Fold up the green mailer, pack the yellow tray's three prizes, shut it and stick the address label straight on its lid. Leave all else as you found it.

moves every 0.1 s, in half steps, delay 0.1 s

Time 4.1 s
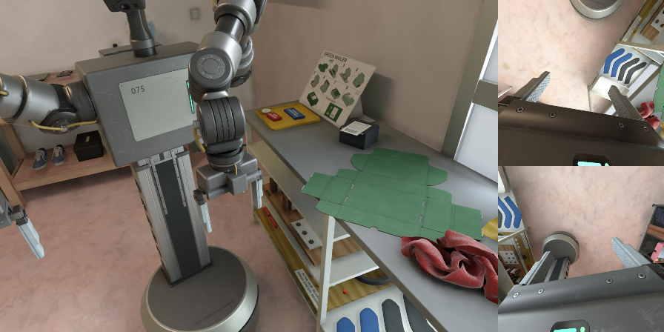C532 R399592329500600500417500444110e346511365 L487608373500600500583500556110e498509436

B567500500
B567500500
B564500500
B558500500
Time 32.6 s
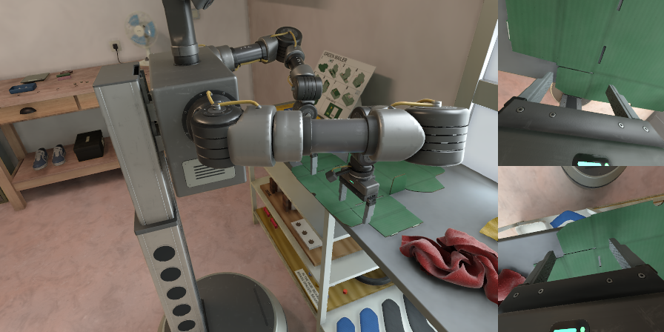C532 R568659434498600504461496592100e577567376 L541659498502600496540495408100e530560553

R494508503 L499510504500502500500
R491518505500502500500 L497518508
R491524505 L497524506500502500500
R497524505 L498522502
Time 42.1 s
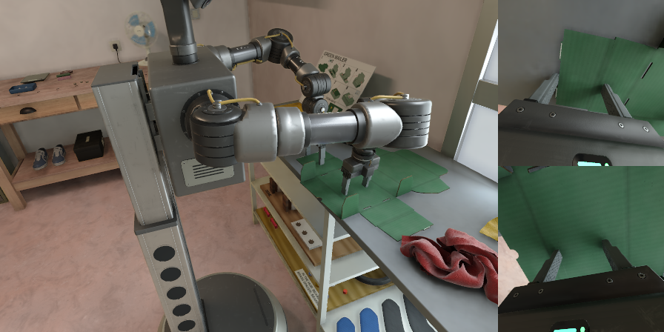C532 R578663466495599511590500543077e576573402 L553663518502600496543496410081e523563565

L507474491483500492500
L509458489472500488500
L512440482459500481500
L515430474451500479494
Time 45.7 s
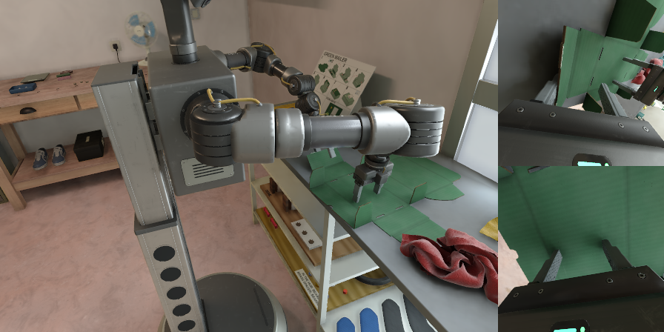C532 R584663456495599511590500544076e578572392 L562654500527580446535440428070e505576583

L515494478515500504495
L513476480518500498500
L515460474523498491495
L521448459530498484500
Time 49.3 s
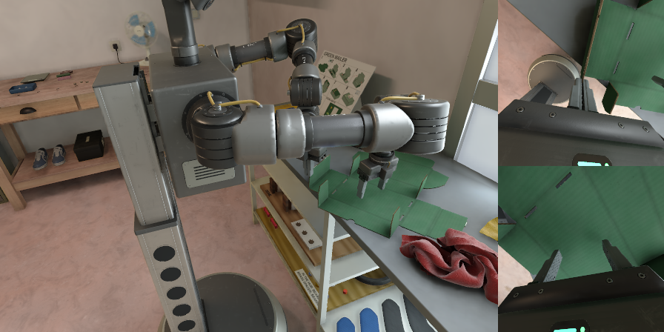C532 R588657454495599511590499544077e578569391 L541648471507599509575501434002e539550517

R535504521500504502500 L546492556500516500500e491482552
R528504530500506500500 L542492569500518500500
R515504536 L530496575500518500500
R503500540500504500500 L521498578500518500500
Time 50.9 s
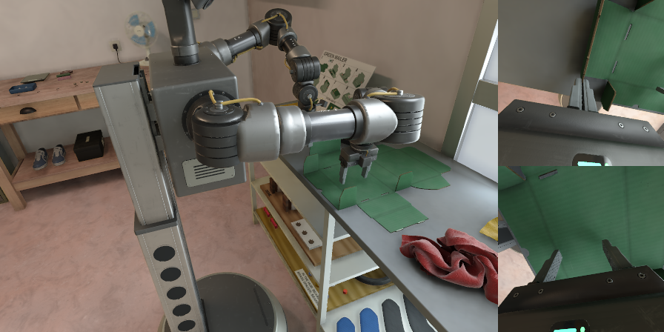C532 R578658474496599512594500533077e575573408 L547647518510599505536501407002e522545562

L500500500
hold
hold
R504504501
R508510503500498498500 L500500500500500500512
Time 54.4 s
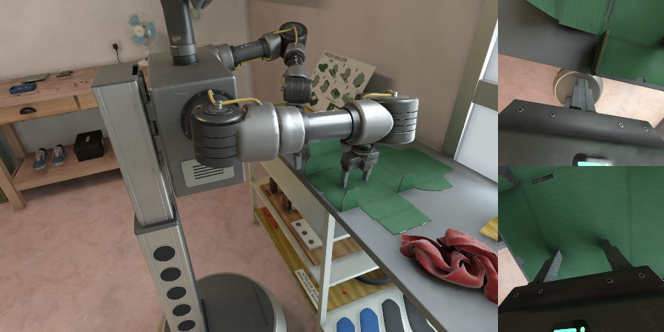C532 R580663475496599511594500535077e574575411 L534656493506600503536500407000e534555543

L534486499
L537476505
L542470514
L551468519
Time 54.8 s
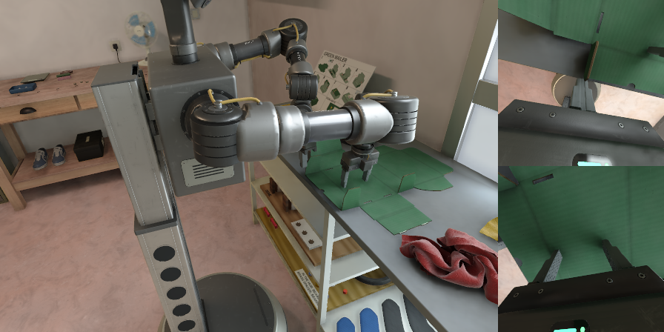C532 R580663475496599511594500534077e574574411 L539653492506600503538501407000e534552542

L558472522
L562480524498498500500
L562492526497498505500
L562502526495500509500
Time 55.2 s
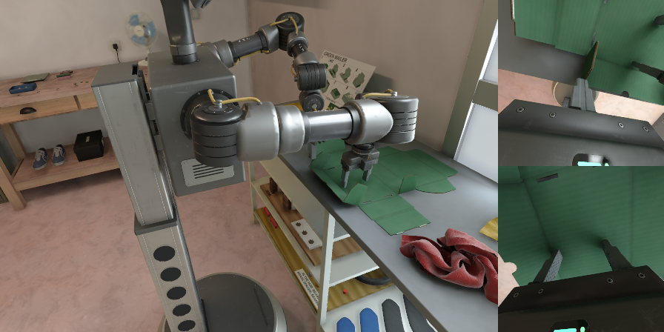C532 R580663476496599512594500534076e574574411 L548647496505600503538501407000e532547545

L558508524495500511500
L556502523497500510500
L557474520502500498500
L567444519508500483500e492450487
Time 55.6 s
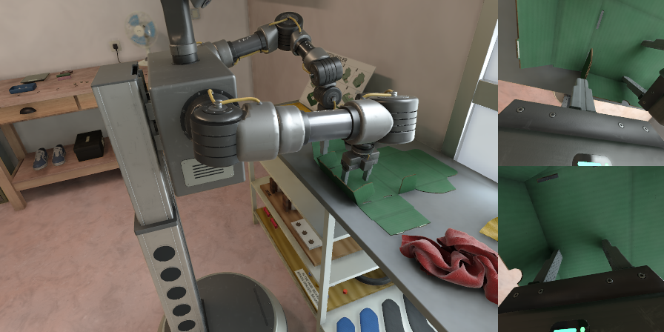C532 R580663476496599512594500534076e574574411 L559645500499600500538500407000e532548546

L591450528509500479500e497460480
L617480542506500485500e506488473
L635502554505500489500
L637508556503500492500
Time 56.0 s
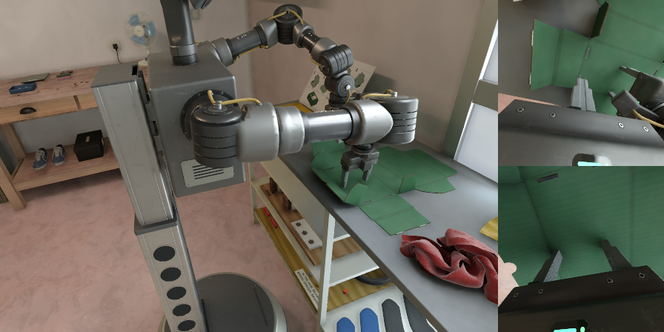C532 R580663476496599512594500534076e574575411 L575637505509599504538500407000e531542543

L632518552503500492500
L624532548503500492500
L604560538
L583580529
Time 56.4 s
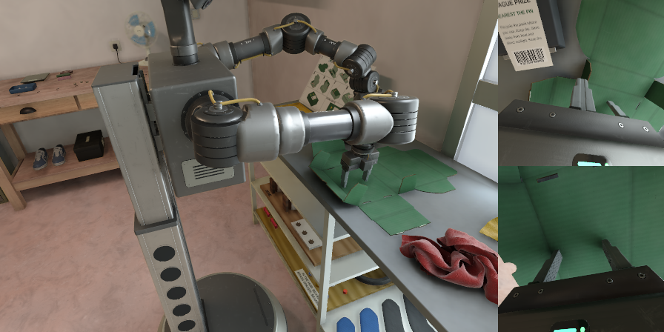C532 R580663476496599511594500534076e574575411 L600640516514599506538500407000e536549532

L546582514
L519566505
L504540501
L502520502
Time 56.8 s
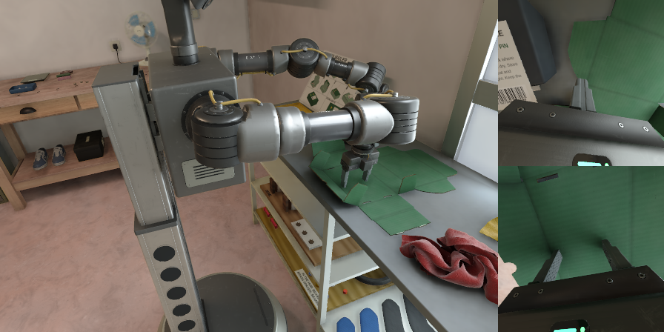C532 R580663476496599512594500534076e574575411 L611653519515599506538500407000e540566520

hold
hold
hold
hold
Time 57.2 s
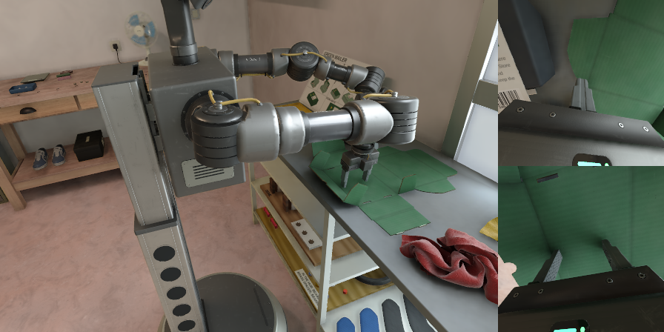C532 R580663476496599511594500534076e574575411 L611655519516599507538500407000e540568520

hold
L502506502
hold
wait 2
L499500494500502500500e501502504
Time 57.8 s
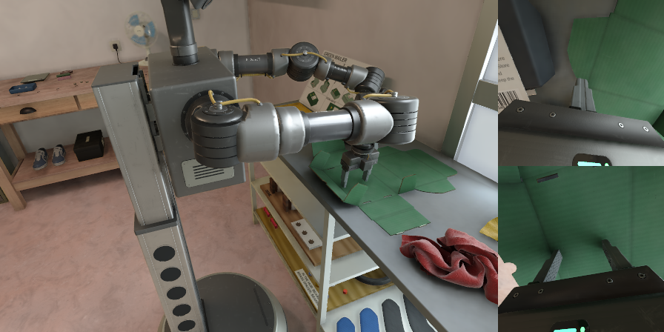C532 R580663476496599512594500534076e574575411 L611656519516599507538500407000e540568520

L492498487500504500500e500498514
L485492482500506500500
L479484483500508502500
L472474484
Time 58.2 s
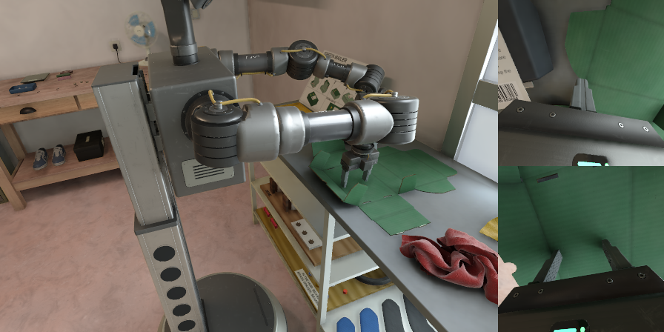C532 R580663476496599512594500534076e574575411 L609654517517598506535500406000e540567522

L464470485500502500500
L457472484500500498500
L453478482501502494500
L451486481504502487500
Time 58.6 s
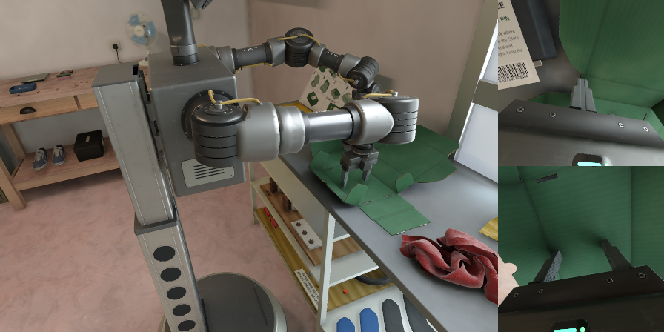C532 R580663475496599511594500535076e574575411 L602648514519598507534500406000e538559532

L451494481507500479500
L451502481509500475500
L451512483508500473500
L457520484507502477500
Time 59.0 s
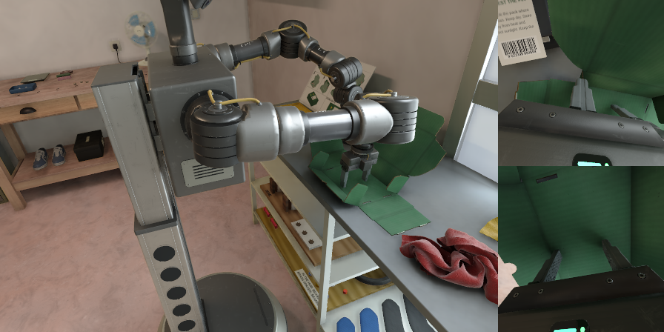C532 R580663475496599511594500535076e574575411 L592645511535593513534501406000e534554543

L464524485506502483500
L472526490503500492500
L481526493502500498500
hold
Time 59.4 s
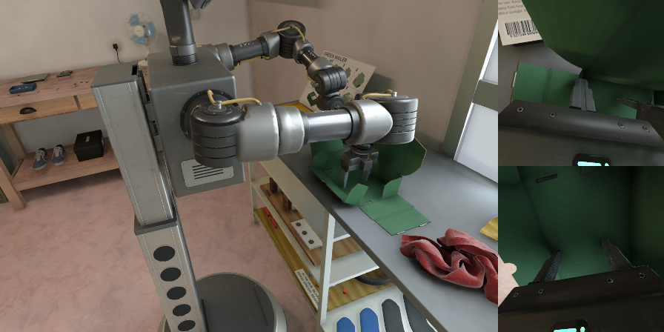C532 R580663475496599511594500535076e574575411 L585646508546587516533500406000e533554545

L500518500
hold
hold
hold
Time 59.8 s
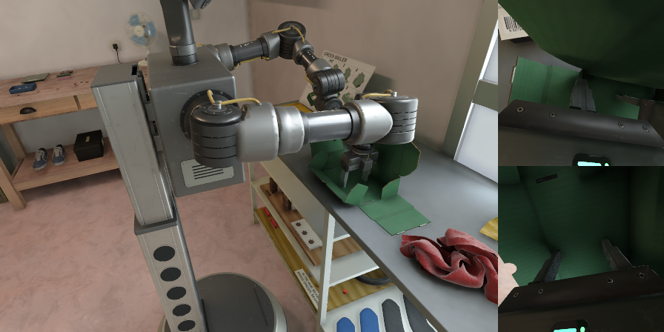C532 R580663475496599511594500535076e574575411 L584647507546587516533500406000e533555545

R505500493 L505514503
R508476487500502500495 L503514504
R509440477500502498500e510446470 L503514504
R502410467499502494483e509412464
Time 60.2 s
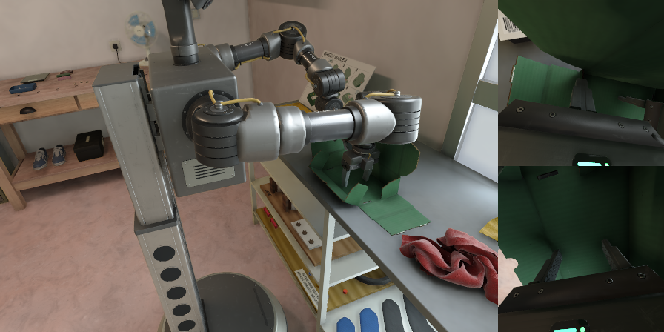C532 R581660474496599511594500535071e575574410 L585647507546587516533500406000e533555545

R488400453497502490500e506398459
R477408439492502487500e501396451
R476434416490508487500e497404446
R480462400490514489500e496432440
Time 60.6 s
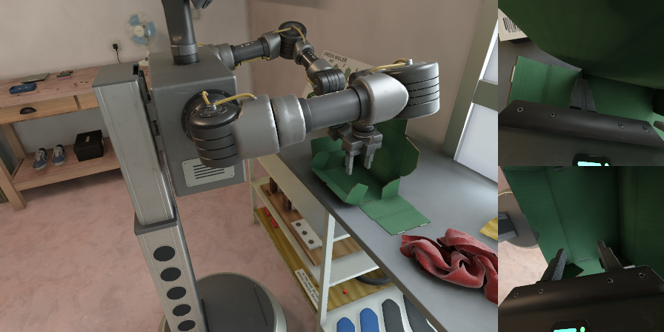C532 R578641464504600509594494534058e576555402 L585647507546587516533500406000e533555545

R487494405491518495500e500472441
R493518422494516497500e503502451
R502530457496510499500
R510528486
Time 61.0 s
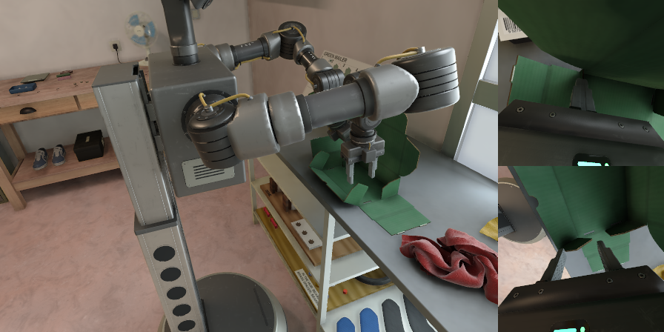C532 R575640446509600503597491523058e576547390 L585647507546587516533500406000e533555545

R523518507
R532508512
R540502515
R547504518
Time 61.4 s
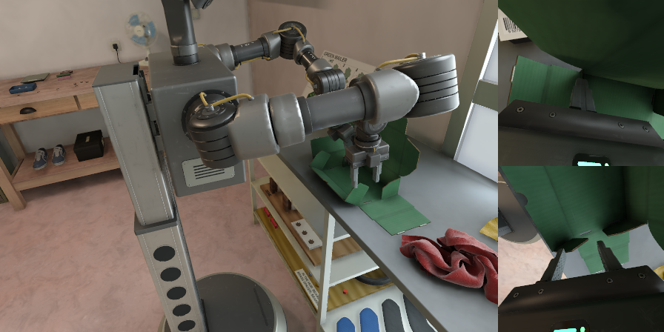C532 R580643447509600503597491523059e577550390 L585647507546587516533500406000e533555545

R551512517
R551516517
R549522517
R545528516
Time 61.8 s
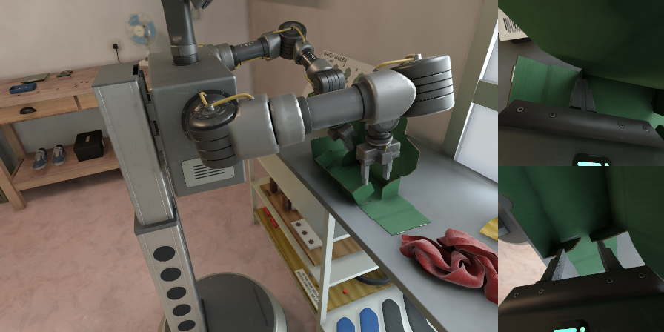C532 R589644450508600502597492523058e577551393 L585647507547587516533500406000e533555545

R540534515
R532536512 L498510502
R519532507 L490496503501498504500
R508526503 L479478509497498506510
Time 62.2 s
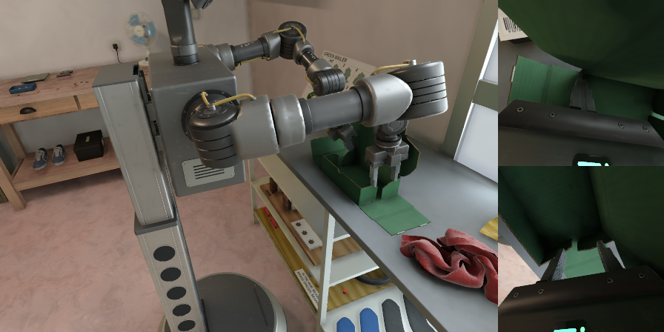C532 R596648453508600502597492523059e577555397 L584647508546587516533500406000e533555545

L457460524486500514508
R504522501500500498497 L437452543475504522512
L422458563465506527500
R504522501499500496504 L420472578462508530500e396484641
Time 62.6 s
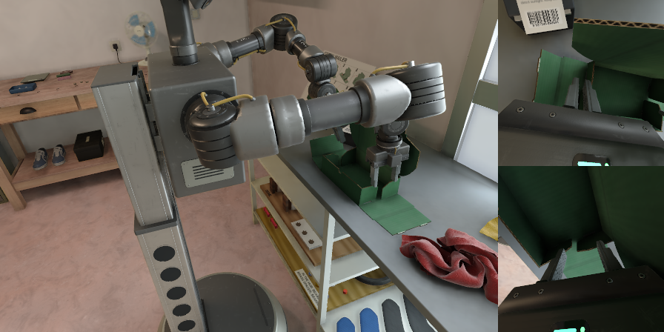C532 R596648453507600502597492523056e577555398 L574639513538592506532493406006e527549555

L432492592464506529500e391506632
L449512600469506524500e400520607
R502524498500500500500e500506502 L466538591473504522500e422540579
L478560572474502518500
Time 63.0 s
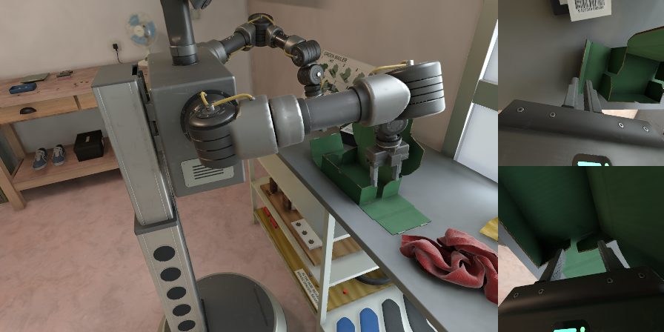C532 R596648454510600502597490523061e577555398 L561638531521596483531477408012e507550581

L488580542480500513500
L496592517483500508500
L502586500489502506500
L504570499490500503500
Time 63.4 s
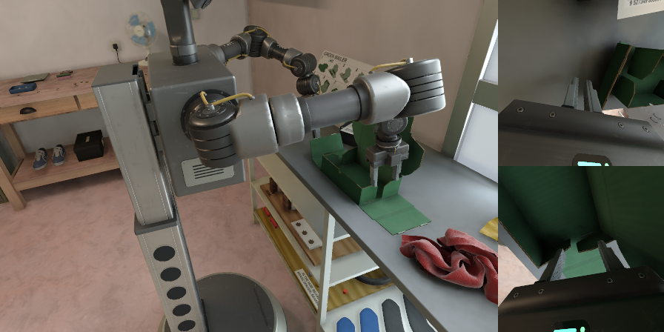C532 R596648454510600502597490523061e576554398 L558653538513594469533467412012e500561588

L504540499
hold
hold
L504502499
hold
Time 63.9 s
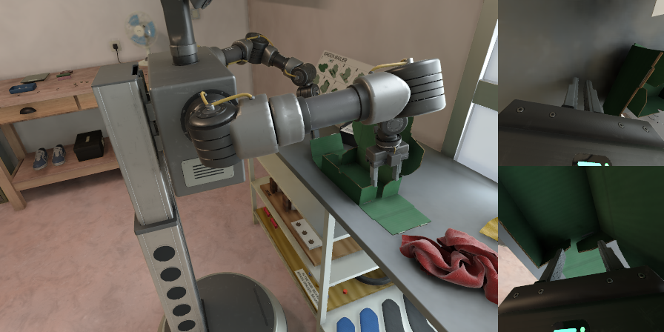C532 R596648454510599502597490523061e576554398 L558660538513593466533464413012e501568588

hold
hold
L506500497
hold
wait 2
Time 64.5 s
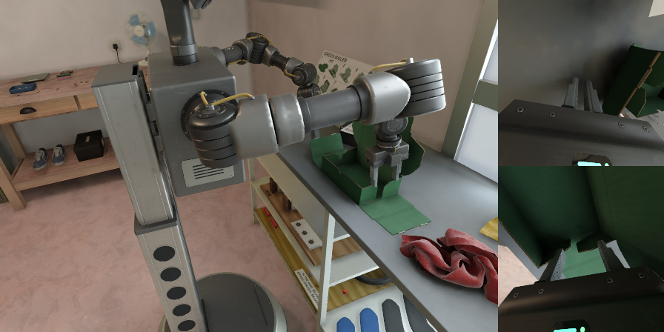C532 R596648454510599502597490523061e576554398 L559660538513593467533464413012e501567587

L509502489498500500500
L513500478498500500520
L516486470
L516468470502500500539
L519452463501500490500e504472499
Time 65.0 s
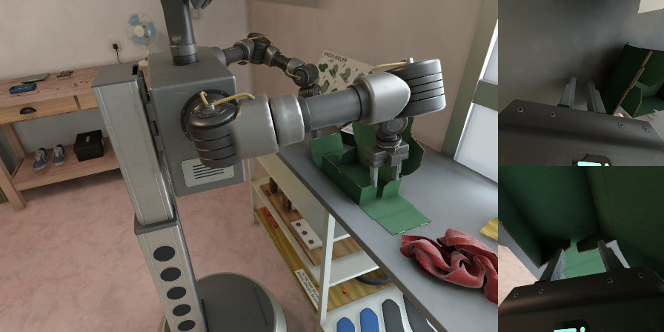C532 R596648454510599502597490523061e576554398 L560659534513593466533463413028e503567586

L524444452497500478516e493474505
L530450437490502469500e486492512
L534462427485504464500e487510510
L537478420483506462500e495532505
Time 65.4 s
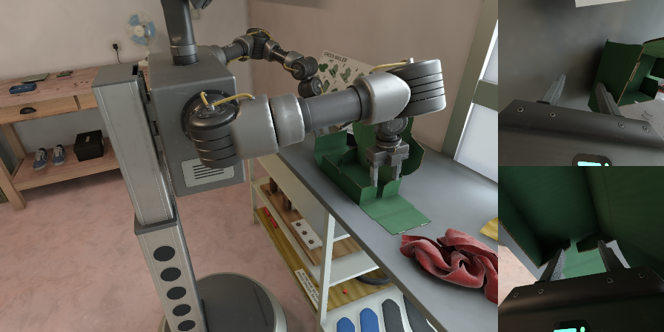C532 R596648454510599502597490523061e576554398 L564649525524590464528458414058e503563586

L536490422487506463500
L524500428492504471500
L509508436497502480493
L506508445505500489500
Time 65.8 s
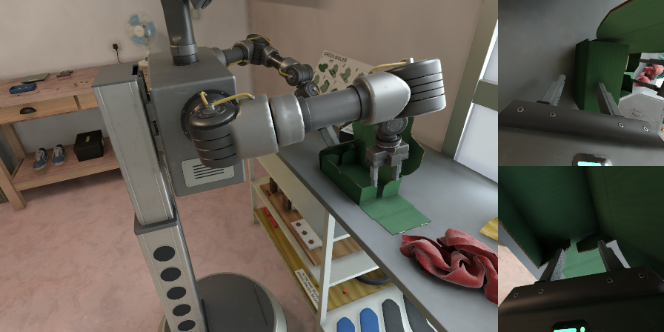C532 R596648454510599502597490523061e576554398 L570645510543578456513446417058e503570586

L512508452512498498494
L517506463517496504500
L517506473517494506500
L512506486515494506500
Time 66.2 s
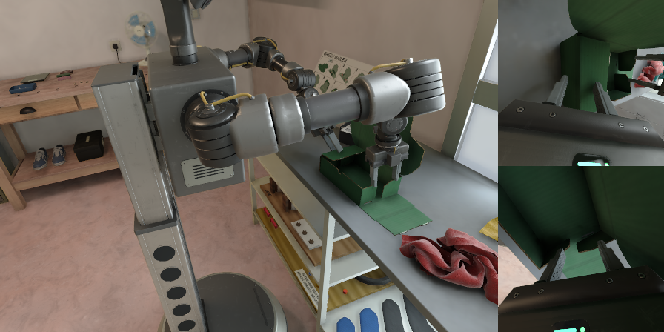C532 R596648454510599502597490523061e576554398 L571646501547579461512450414048e510570580

L508506497511496505500
L506506501506498503500
L504506501504498501497
L504504501
